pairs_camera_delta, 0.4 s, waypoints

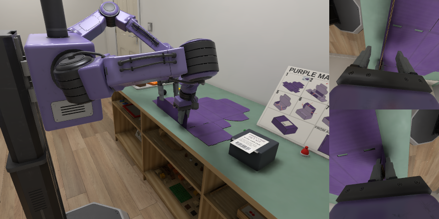R 83 48 966, -9 83 55, -89 18 -42, 13. L 22 -63 1042, 7 96 27, 88 -18 43, 70. Base. Camera 1274, 1 -91 -42

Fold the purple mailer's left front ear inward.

R: position x=-1 y=+0 z=+0 rotation rx=-0.1 ry=-0.1 rz=+0.0 grip=-4 | L: position x=-74 y=-35 z=+29 rotation rx=+0.0 ry=+0.1 rz=+0.0 | base forward=+0 left=+0 turn_left=+0.0
